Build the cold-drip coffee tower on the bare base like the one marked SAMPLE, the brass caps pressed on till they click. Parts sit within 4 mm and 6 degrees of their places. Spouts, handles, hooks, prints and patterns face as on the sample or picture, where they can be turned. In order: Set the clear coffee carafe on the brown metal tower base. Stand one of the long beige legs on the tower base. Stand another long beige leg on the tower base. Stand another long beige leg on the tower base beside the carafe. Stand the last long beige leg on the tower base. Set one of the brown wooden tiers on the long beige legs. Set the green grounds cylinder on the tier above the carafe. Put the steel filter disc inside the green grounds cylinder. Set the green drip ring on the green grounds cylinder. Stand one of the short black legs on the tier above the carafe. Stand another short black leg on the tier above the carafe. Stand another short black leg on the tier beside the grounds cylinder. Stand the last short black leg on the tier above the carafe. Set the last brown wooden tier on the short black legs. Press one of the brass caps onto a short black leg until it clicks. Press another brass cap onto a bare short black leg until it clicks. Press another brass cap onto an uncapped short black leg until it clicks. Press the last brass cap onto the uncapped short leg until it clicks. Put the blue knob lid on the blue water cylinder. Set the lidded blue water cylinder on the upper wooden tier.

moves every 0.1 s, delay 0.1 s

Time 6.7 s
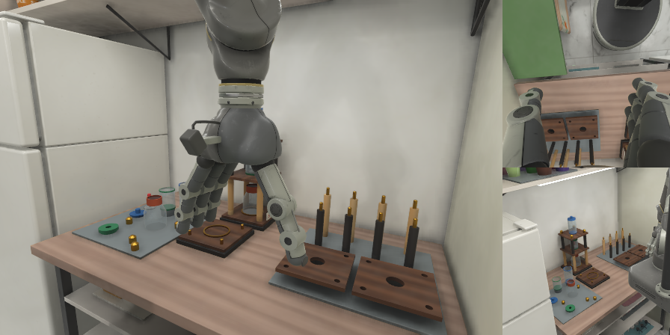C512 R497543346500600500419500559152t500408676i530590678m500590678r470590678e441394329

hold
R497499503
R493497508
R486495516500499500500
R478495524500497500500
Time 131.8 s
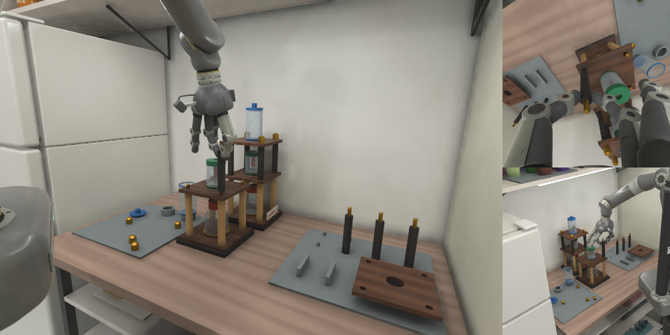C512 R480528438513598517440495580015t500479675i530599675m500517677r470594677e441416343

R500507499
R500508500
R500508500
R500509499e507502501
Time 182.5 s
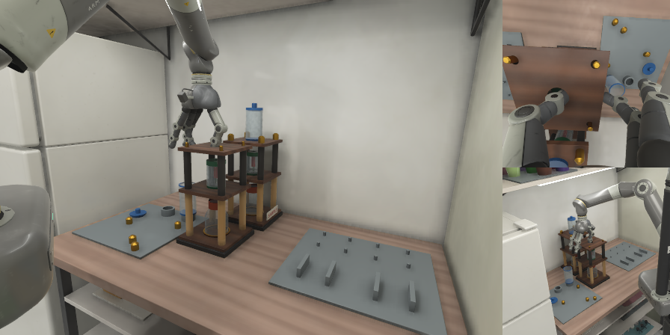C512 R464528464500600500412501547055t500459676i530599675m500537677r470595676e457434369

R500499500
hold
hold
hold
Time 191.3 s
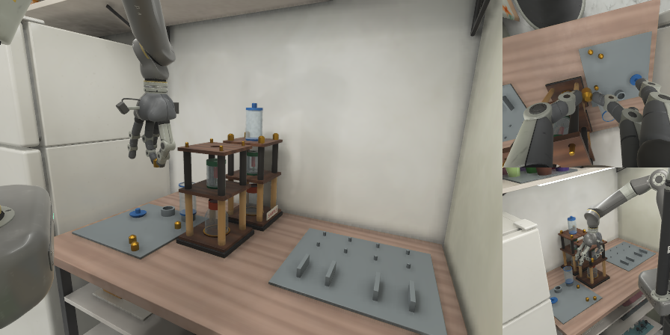C512 R438533441495600506428492569015t500482675i530595676m500520677r470594676e447419349

R542468496499506500500
R542469499499505500500
R543471500500505499500
R544473500500505499500
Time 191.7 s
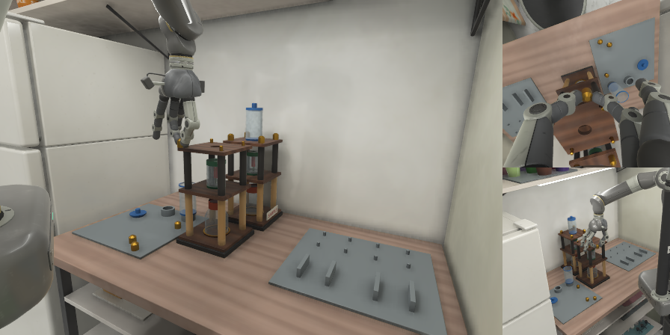C512 R456518438495600506435492575015t500482675i530595676m500520677r470594676e446417342

R544477500500504500500
R540488500499504500500
R532500500499503500500
R520510501
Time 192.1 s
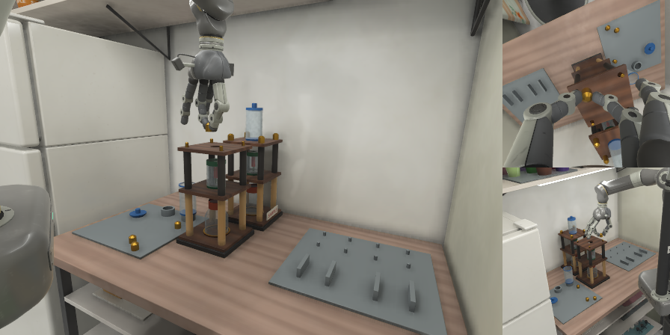C512 R475509438496600507440492580015t500482675i530595676m500520677r470594676e450418341

R510515501500501499500
R503513500
R500507499
R500503500
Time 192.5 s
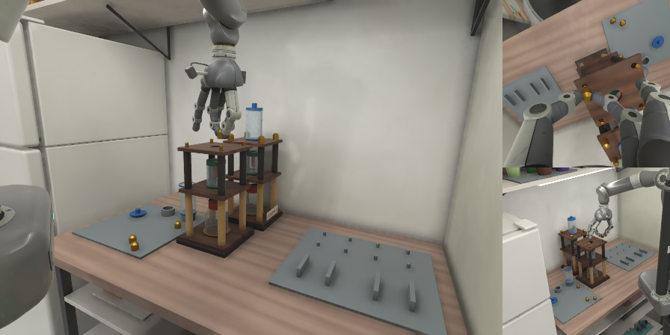C512 R481514438496600506441493581015t500482675i530595676m500520677r470594676e454420343

R500501500
hold
hold
hold
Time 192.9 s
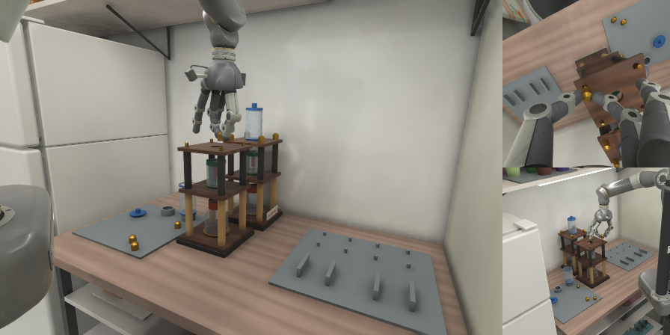C512 R481515438496600506441493581015t500482675i530595676m500520677r470594676e454420343

R500502499
R500504499
R500505500
R500505500
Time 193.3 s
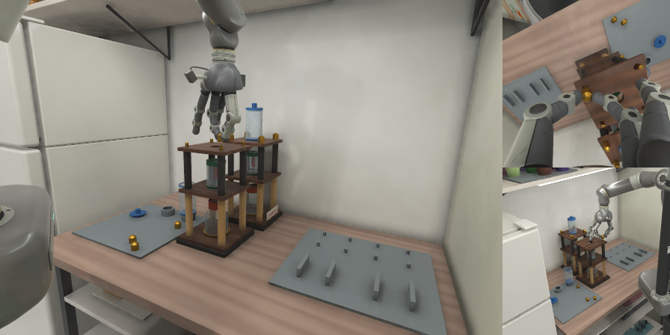C512 R481516438496600506441493581015t500482675i530595676m500520677r470594676e454420343

R500505500
R500505499
R500505499
R500505500
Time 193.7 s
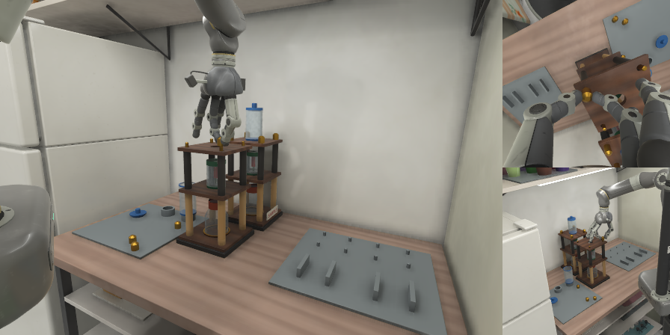C512 R481519437496600506441493581015t500482675i530595676m500520677r470594676e455421343

R500505500
R500505500
R500505500
R500505500
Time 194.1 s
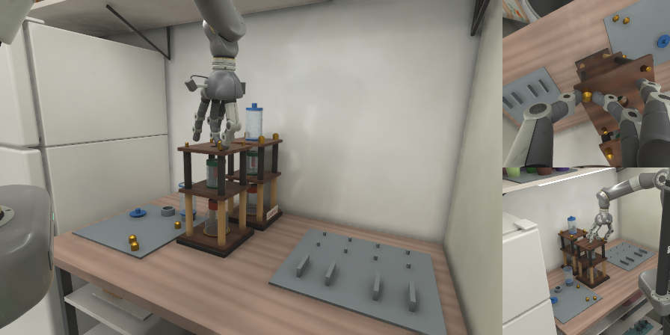C512 R481521438496600506441493581015t500482675i530595676m500520677r470594676e456421344

R500505500
R500507500
R500509500
R500511500
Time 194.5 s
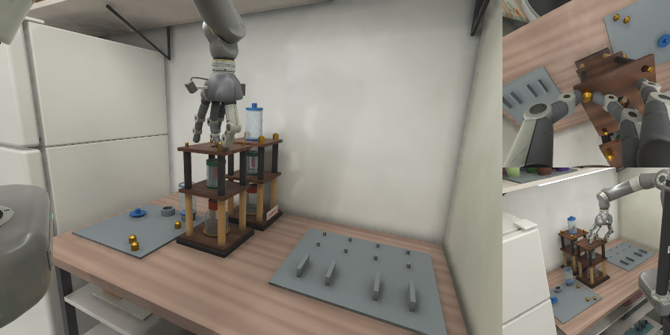C512 R481522438497600507441493581014t500482675i530595676m500520677r470594676e456421344

R500513499
R500515499
R500500501500500500500
hold
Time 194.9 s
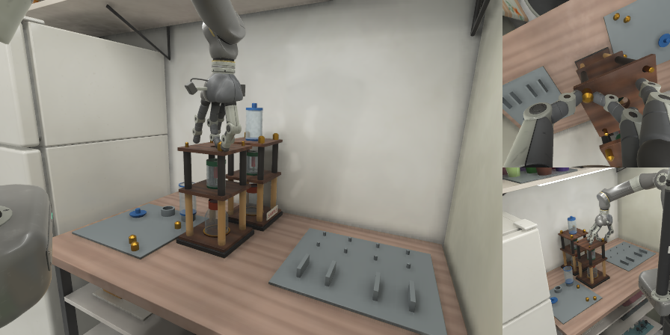C512 R481522437497600507441493581014t500483674i530595676m500520677r470594676e456421344

R500501501
hold
hold
hold
R499500499500500501500t500517493m500472488
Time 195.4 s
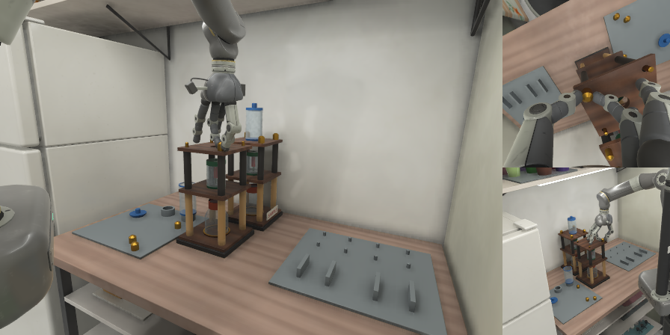C512 R481522438497600507441493581014t500482674i530595676m500520677r470594676e456421344

Rt500504499m500493498
Rt500499500m500501500
Rt500498500m500502500
Rt500497500m500502500
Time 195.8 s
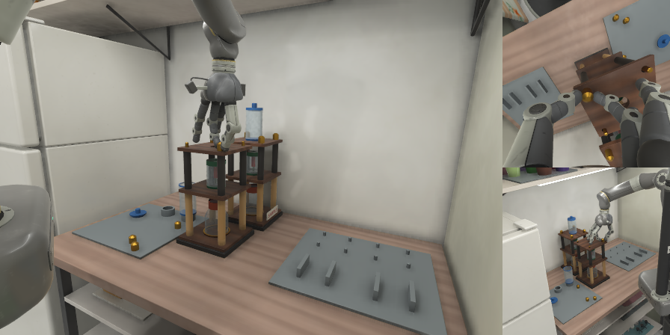C512 R481522438496600507441492581019t500480675i530595676m500523678r470594676e456421343

R500499500t500496500m500503500
R499492500t500495500i500502499r500502499
R496484500t500495500i500507497r500507497
R484480501501500498500t500496500i500516491r500518490
R472481502501501497500t500496501i500517490r500520489
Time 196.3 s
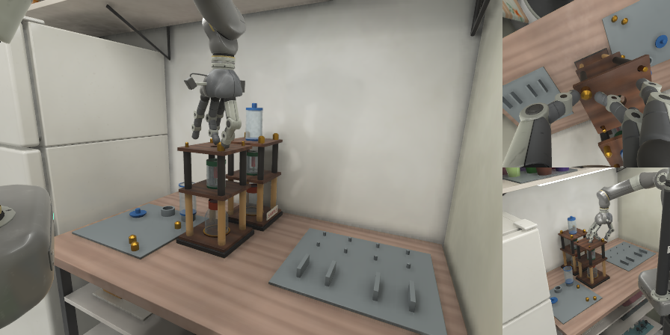C512 R480519438496600507441492580026t500476675i530597675m500525678r470596675e455420343

R460484505502501496500i500516489r500519487
R453488510504501495500i500513490m500501500r500513490
R455490520504502494500i500510492r500509493
R461491530504502494500
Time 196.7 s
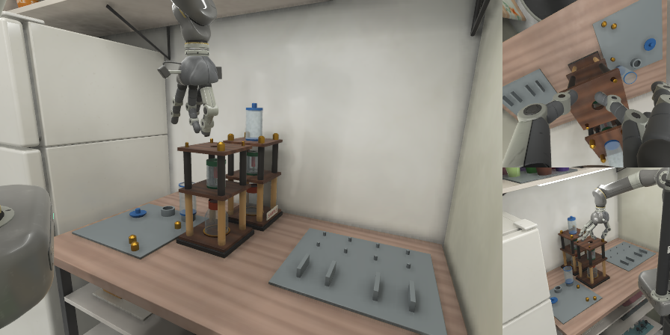C512 R464512441503599511442493581030t500472676i530617663m500526678r470619661e443415340

R467496539504501494500t500499500r500502498
R470501541505501494500i500503498
R471507539505501494500r500501499
R474515535505501495500r500503497
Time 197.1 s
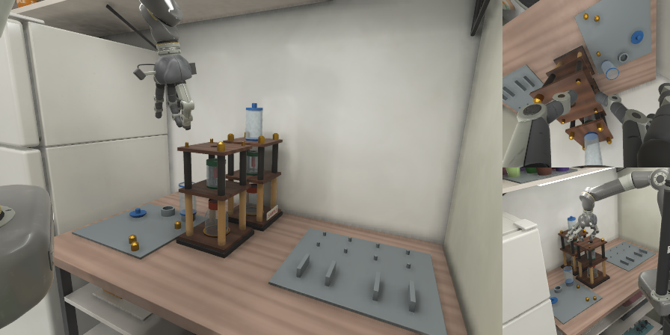C512 R449510457513598516444494582032t500472676i530623658m500526678r470622660e441417350

R480527527504501495500r500503497
R486537520504501496500r500504496
R490545512503501497500r500503497e504513522
R495550507502500498500r500503497
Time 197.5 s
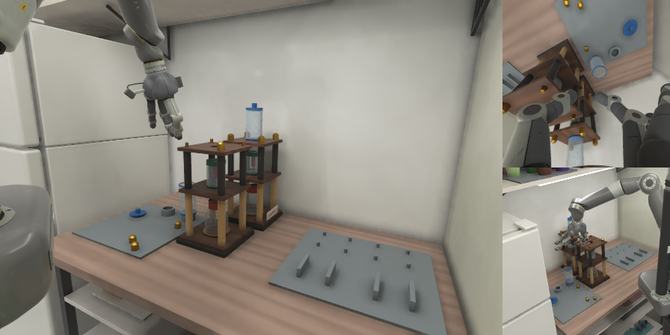C512 R440520470520596521445494583032t500471676i530625657m500527678r470620661e440423363

R498553503
R500553501501500500500r500503497
R501553499r500503497
R501553499r500503497
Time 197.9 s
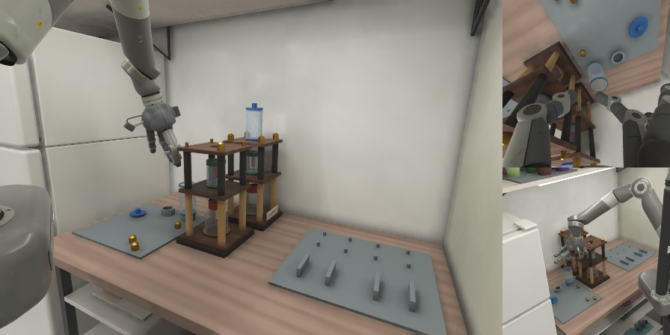C512 R438543472522595522445494584032t500471676i530625657m500527678r470619662e443430373

R502553499r500507494
R501552499e505522523
R501550499r500508493e505523522
R501545499r500503497e502521520
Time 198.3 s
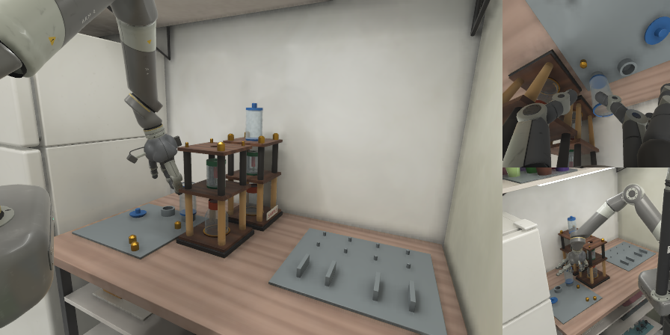C512 R438566472522595522445494583032t500471676i530625657m500527678r470622659e445439383

R501535499e500517515
R500524499
R501514499
R501507499
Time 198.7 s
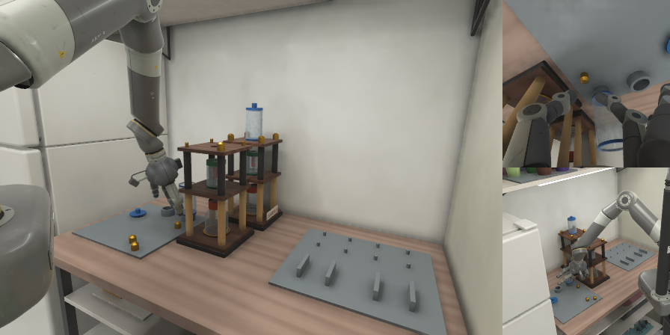C512 R438582472522595522445493583032t500471676i530625657m500527678r470625657e445447390

R500503500
hold
hold
hold
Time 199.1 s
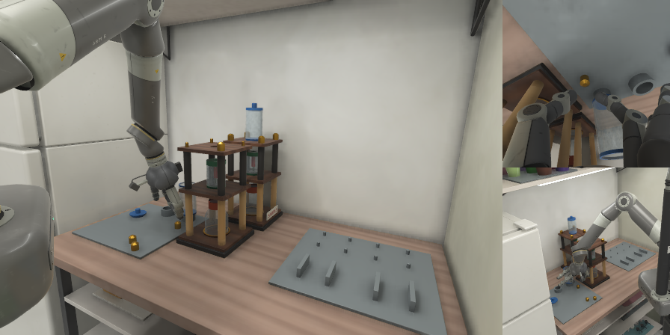C512 R439584472522595522445493583032t500471676i530625657m500527678r470625657e445448391

R501509500
R501518500
R500520500
R500517499
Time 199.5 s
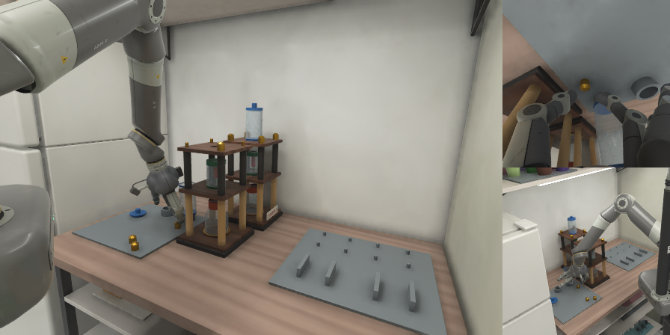C512 R439589472522595522445493583032t500471676i530625657m500527678r470625657e445450393

R500509499
hold
hold
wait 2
R500504500t500504500m500497500
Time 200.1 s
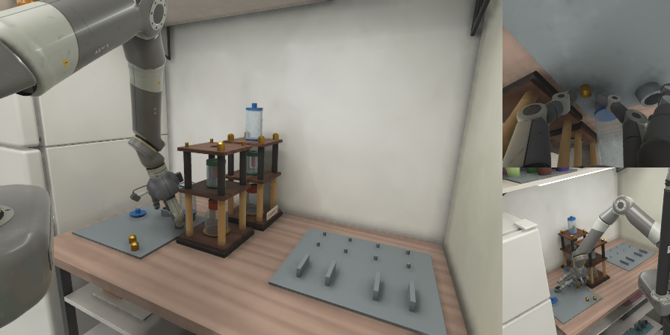C512 R439593472522595522445493583032t500471676i530625657m500527678r470625657e444453395

R500507500t500505500m500496500
R500505500m500496500
R500501500500500499500t500505500m500496500
Rt500504500m500496500
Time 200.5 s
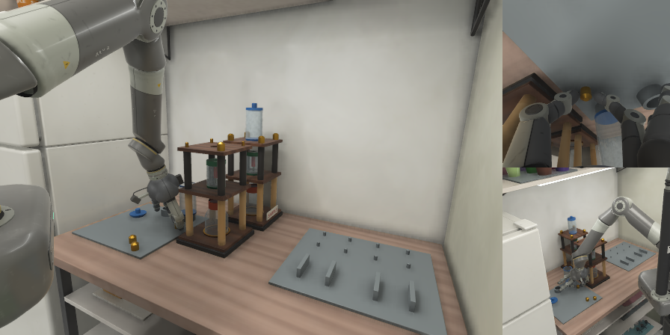C512 R439594472522595522445493583025t500475676i530625657m500523678r470625657e444454396

R500501500500500500500t500504500m500496500
Rt500499500m500499500
Rt500509497i500497503m500485495r500497503
Rt500520492i500493506m500470486r500493506
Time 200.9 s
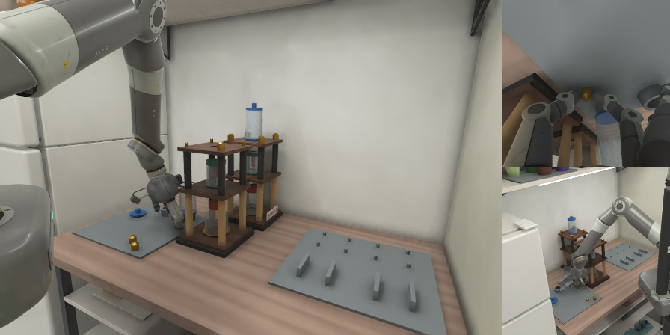C512 R439595472523595522445494583020t500478676i530625657m500521678r470625657e444454396

Rt500528486i500493506m500460477r500493506
Ri500492506r500492506
Rt500526488i500492506m500463480r500492506
R500498501t500520492i500492506m500470486r500492506
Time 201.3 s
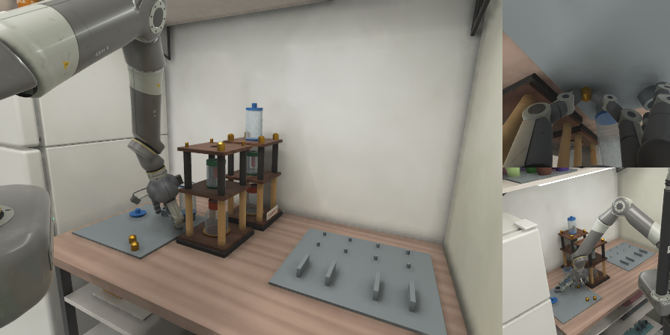C512 R439595472523595522445494583015t500480675i530617663m500518677r470618663e444454396

R500490500t500514495i500492505m500478491r500492505
R500479500t500512496i500492505m500482493r500492505
R501466500i500492505r500492505
R500456499t500514495i500492505m500479492r500492505
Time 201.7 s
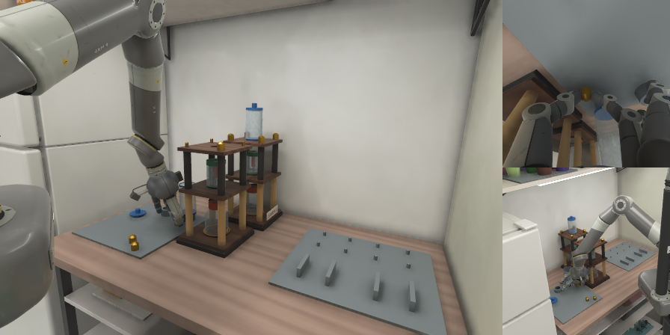C512 R439590472523595522445494583016t500479675i530607670m500518677r470607670e444451394

R500449499t500518493m500475489r500493504e504474477
R500447500t500520491i500497501m500471486e504475476
R500446500t500523490m500467483e500476476
R500446500500501500500t500525488i500499500m500463480r500498500e497477476
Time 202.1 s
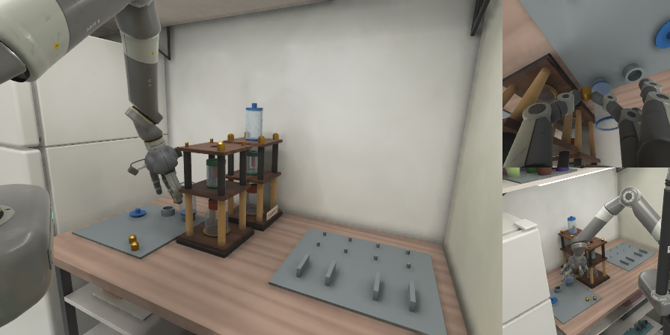C512 R439569472523595523445493583016t500480675i530599675m500518677r470599675e445440384

R500445500t500527487i500497501m500460477e496479476
R500445500i500496502r500498501e495481477
R501445501r500498501e495483479
R503446501i500498501
